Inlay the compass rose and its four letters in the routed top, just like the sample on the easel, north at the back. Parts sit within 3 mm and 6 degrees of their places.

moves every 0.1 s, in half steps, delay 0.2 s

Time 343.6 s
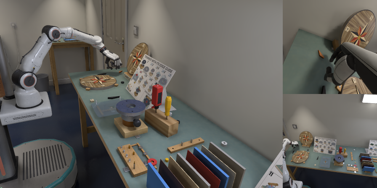C524 R445639696504600501600496502011t524543655i525590657m509562605r486557594l469556584e352552611

R444498403499454508500
R444498403497454510500
R450498415497458510500
R457500425496464508500
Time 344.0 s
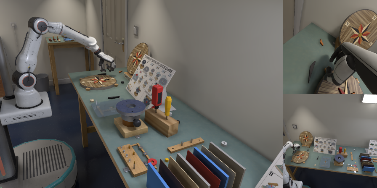C524 R433639677499600500594501535011t524543655i525590657m509562605r486557594l469556584e341537591

R463500433497468507500
R466500441497470507500
R469498449497474507500
R472498456496478505500
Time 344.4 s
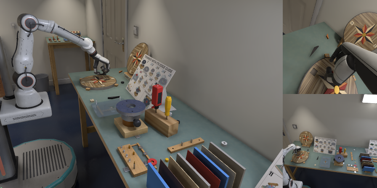C524 R424639661496600498581504559011t524543655i525590657m509562605r486557594l469556584e332532578

R476500463496482505500
R482500471496486505500
R489502481498490504500
R495504489
